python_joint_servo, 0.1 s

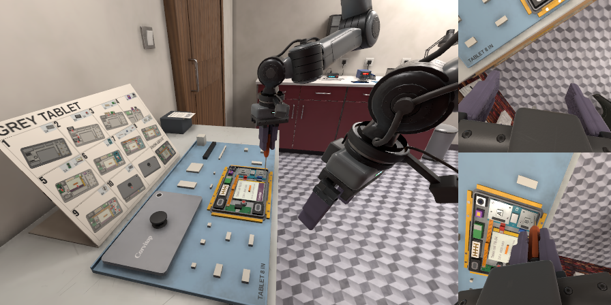R joints -23 5 -45 103 60 -75 54, 189 -74 113, 0 0 -100, -94 -35 0, 16. L joints -57 20 -3 122 -24 -46 -12, 109 214 137, 18 -21 -96, -77 -64 0, 94. Torso joints 727. Base. Camera 254 511 395, 7 -88 -47, -100 -8 -1
right.servo_j([-0.408, 0.091, -0.783, 1.794, 1.050, -1.308, 0.935])
right.gripper.move(0.016)
left.servo_j([-0.998, 0.341, -0.054, 2.127, -0.412, -0.807, -0.203])
left.gripper.move(0.094)
torso.move(0.727)
base.move(0.000, 0.000, 0.000)

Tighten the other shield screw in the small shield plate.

right.servo_j([-0.369, 0.174, -0.849, 1.824, 0.955, -1.364, 0.791])
right.gripper.move(0.015)
